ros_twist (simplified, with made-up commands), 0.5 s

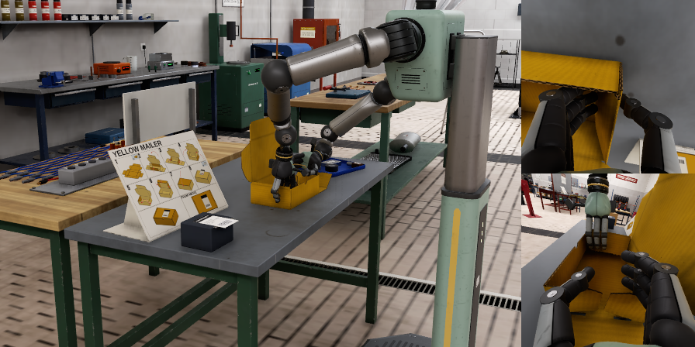R 526 -82 86, 0 99 -14, 97 4 26, 39, tips 0 -30 145, 23 28 147, 0 28 147, -23 28 147. L 493 126 39, 14 -11 -98, 0 99 -11, 26, tips 0 21 143, 23 -25 146, 0 -23 145, -23 -22 146. Base. Camera -502 2035 661, 48 -85 -24, -87 -49 0

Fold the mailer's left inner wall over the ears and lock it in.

right_twist: {linear: {x: 0.000, y: 0.000, z: 0.000}, angular: {x: 0.00, y: 0.00, z: 0.00}}
right_gripper: {position: 0.044}
right_thumb: {thumb_x: 0.000, thumb_y: 0.000, thumb_z: 0.000}
right_index: {index_x: 0.000, index_y: 0.000, index_z: 0.000}
right_middle: {middle_x: 0.000, middle_y: 0.000, middle_z: 0.000}
right_ring: {ring_x: 0.000, ring_y: 0.000, ring_z: 0.000}
left_twist: {linear: {x: -0.001, y: 0.008, z: -0.013}, angular: {x: 0.09, y: -0.08, z: 0.00}}
left_gripper: {position: 0.005}
left_thumb: {thumb_x: 0.000, thumb_y: -0.011, thumb_z: -0.003}
left_index: {index_x: 0.000, index_y: 0.008, index_z: -0.002}
left_middle: {middle_x: 0.000, middle_y: 0.009, middle_z: -0.001}
left_ring: {ring_x: 0.000, ring_y: 0.009, ring_z: -0.001}
cmd_vel: {linear: {x: 0.000, y: 0.000}, angular: {z: 0.000}}
